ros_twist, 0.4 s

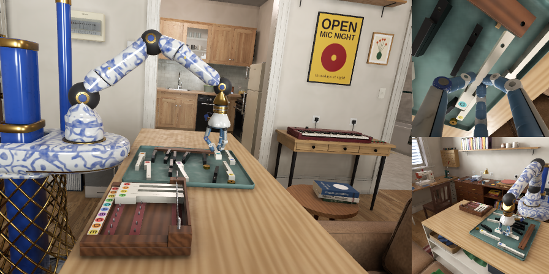R 590 -40 926, 0 -1 -100, 100 -3 0, 10, tips 0 -17 147, 8 7 145, -9 7 145. Base. Camera 383 -1099 1209, 14 97 -22, 99 -13 8

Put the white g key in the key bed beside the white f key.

twist: {linear: {x: -0.027, y: -0.051, z: 0.100}, angular: {x: 0.00, y: 0.00, z: -0.02}}
gripper: {position: 0.000}
thumb: {thumb_x: 0.000, thumb_y: 0.000, thumb_z: 0.000}
index: {index_x: 0.000, index_y: 0.000, index_z: 0.000}
middle: {middle_x: 0.000, middle_y: 0.000, middle_z: 0.000}
cmd_vel: {linear: {x: 0.000, y: 0.000}, angular: {z: 0.000}}
